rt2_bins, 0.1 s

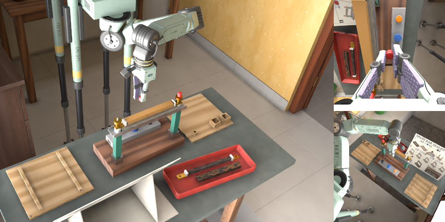R 634 -108 272, -1 0 -100, -100 -3 1, 14. Base. Camera 1526 -690 1166, -58 46 -67, 55 83 10

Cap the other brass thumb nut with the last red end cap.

0 136 111 135 128 128 128 236 128 128 128
